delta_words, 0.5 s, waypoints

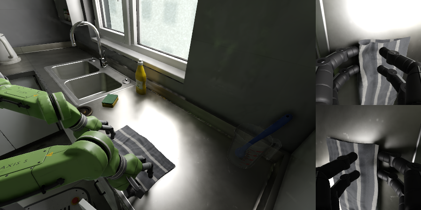R -31 485 251, 37 89 28, -62 46 -64, 33, tips 18 -25 146, 18 24 146, -18 24 146, -18 -24 146. L -197 486 411, 32 89 33, 62 -46 64, 33, tips 18 25 147, 18 -24 147, -18 -24 146, -18 25 147. Camera 513, 3 59 81, 100 -5 0

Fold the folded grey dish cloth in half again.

R left 1 up 20 tipleft 1 open 4t500499500i500502500m500502500r500497500 L left 1 up 20 away 1 tipnear 2 ccw 1 tipleft 2 open 20t500511500i500488500m500488500r500512500
